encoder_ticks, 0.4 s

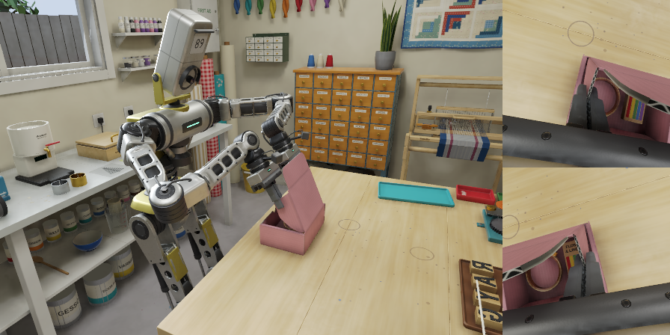R joints 66 34 -64 115 -134 100 72, 490 -119 152, 52 -2 -85, -8 -100 -3, 2. L joints 94 30 -95 110 -119 81 84, 496 72 152, 52 -1 -85, 0 -100 1, 2. Torso joints 440. Base. Camera 813 -962 624, -41 83 -37, 90 43 -3
2804,2432,1324,3357,522,3183,2864,2,3117,2388,965,3300,691,2964,3005,2,440,0,0,2048

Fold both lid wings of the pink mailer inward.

2736,2474,1237,3482,290,3137,2972,0,3066,2401,893,3428,426,2988,3187,0,441,0,0,2048
